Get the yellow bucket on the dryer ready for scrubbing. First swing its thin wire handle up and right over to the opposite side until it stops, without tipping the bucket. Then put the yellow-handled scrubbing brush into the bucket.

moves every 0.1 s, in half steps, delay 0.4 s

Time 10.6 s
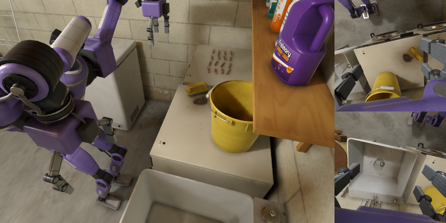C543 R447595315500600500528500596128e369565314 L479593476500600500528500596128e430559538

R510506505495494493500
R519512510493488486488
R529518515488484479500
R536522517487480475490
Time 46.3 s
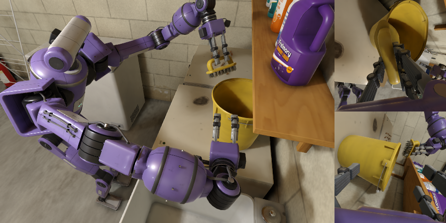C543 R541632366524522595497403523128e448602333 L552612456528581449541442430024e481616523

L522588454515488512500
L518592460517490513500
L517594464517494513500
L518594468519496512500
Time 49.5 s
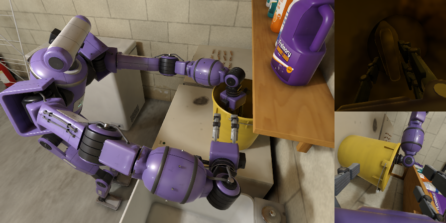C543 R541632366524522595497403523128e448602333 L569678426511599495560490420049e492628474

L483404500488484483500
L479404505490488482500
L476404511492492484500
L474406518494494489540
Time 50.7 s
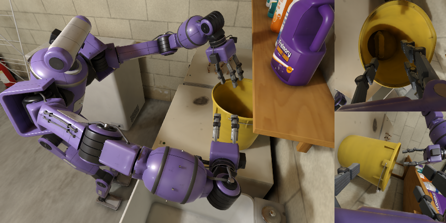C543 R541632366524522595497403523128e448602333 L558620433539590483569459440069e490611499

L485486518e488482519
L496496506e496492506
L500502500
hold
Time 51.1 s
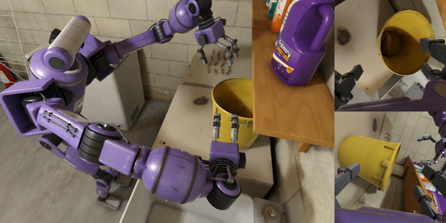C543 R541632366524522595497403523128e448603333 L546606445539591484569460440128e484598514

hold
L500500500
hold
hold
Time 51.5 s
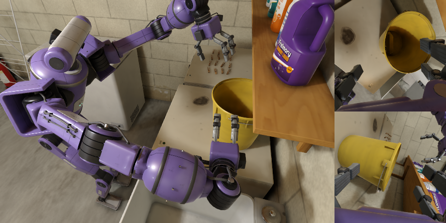C543 R542632366524522595498403523128e448603333 L545605447538591484569460440128e483597515

hold
hold
hold
hold
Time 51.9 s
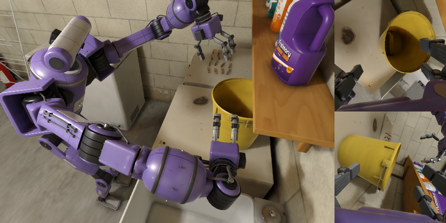C543 R541632366524522595497403523128e448602333 L545605447538591484569460440128e483597515

hold
hold
hold
hold
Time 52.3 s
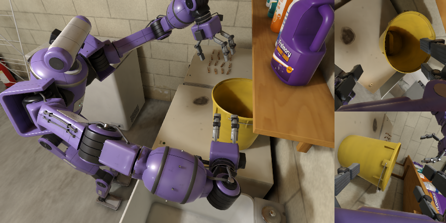C543 R541632366524522595497403523128e448602333 L545605447538591484569460440128e483597515

hold
hold
hold
hold
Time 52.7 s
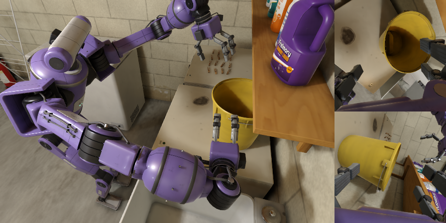C543 R541632366524522595497403523128e448602333 L545605447538591484569460440128e483597515

hold
hold
hold
hold
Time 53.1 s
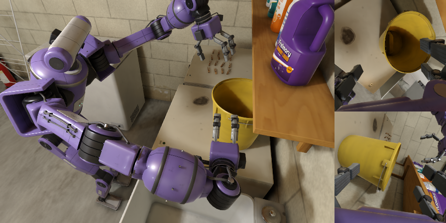C543 R541632366524522595497403523128e448602333 L545605447538591484569460440128e483597515

done
